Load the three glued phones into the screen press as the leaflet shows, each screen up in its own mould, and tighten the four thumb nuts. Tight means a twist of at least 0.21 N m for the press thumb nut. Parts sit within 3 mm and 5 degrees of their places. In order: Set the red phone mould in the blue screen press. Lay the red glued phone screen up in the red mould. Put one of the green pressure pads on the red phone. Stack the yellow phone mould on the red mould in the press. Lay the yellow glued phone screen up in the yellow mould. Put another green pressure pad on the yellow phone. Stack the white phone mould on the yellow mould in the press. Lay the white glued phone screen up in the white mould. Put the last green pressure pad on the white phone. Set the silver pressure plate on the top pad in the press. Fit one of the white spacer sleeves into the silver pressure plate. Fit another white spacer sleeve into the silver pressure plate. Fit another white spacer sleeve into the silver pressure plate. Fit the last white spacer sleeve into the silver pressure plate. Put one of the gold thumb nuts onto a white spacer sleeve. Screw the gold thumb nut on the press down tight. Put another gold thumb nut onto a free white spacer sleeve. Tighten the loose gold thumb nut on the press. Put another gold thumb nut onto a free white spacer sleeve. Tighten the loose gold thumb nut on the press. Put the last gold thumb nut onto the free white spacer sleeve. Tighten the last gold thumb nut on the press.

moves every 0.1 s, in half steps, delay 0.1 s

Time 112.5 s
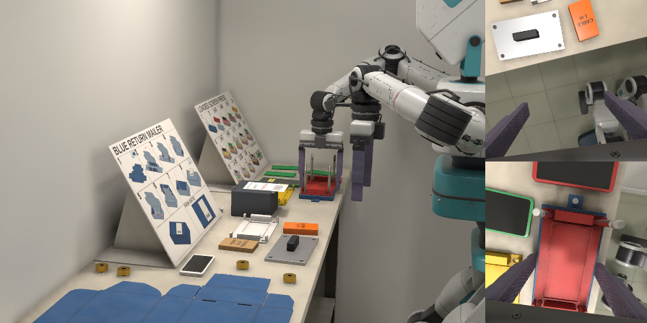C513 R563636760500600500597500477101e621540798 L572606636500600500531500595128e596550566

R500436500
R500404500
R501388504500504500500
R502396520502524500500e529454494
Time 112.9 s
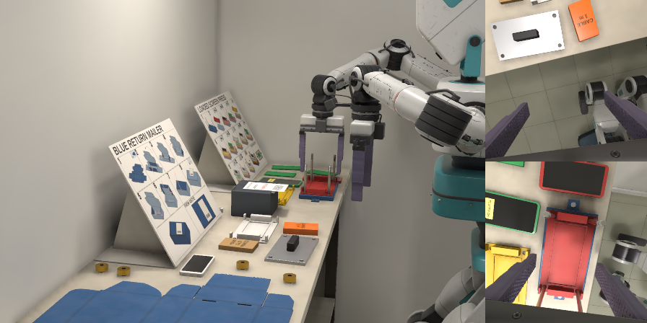C513 R563620760500600500597500477101e624535798 L572606636500600500531500595128e596550566

R506422540504544497465
R509460555506562497500
R508488564507572497500
R509498568507574495500e509510517
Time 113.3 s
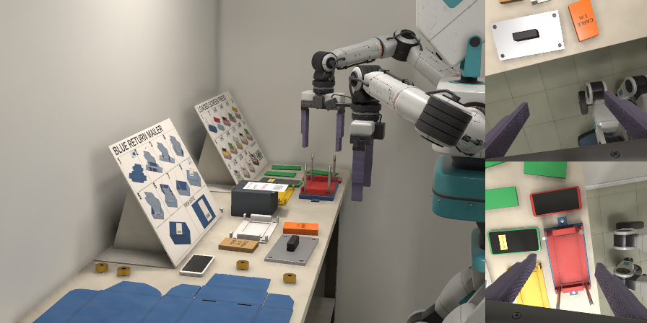C513 R564606769502600503583500444101e630527798 L573606636500600500531500595128e596550566

R509500568505574493500e508518519
R511502565503574493500e508522521
R511500565505576493500e507518517
R511500565505576493500e507516515
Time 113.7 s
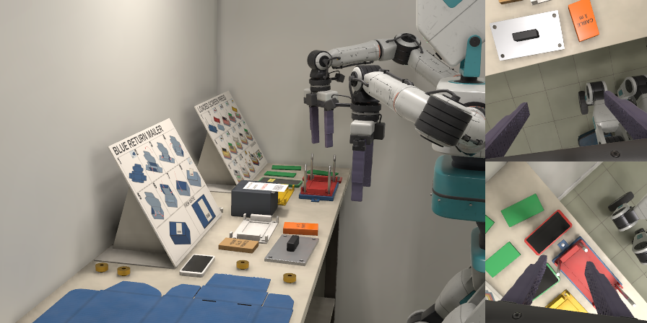C513 R567606783508600503539499408066e632530802 L572606636500600500531500595128e596550566

R510504563503574493500e505524517
R509520557501568494500
R507540548501558494500
R503564528501534496500e497536515
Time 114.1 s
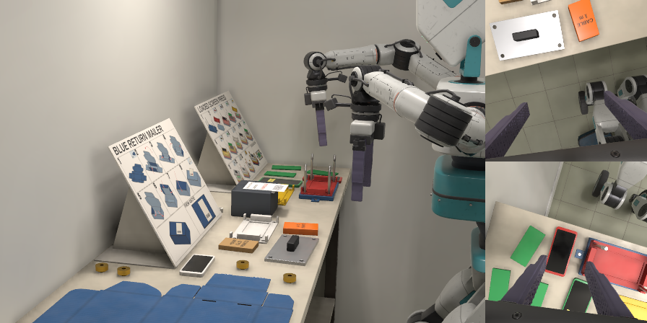C513 R569609796514599498487499401066e634535806 L573606636500600500531500595128e596550566

R500578510e495546517
R500574502
R500556500500500502500
R500530498
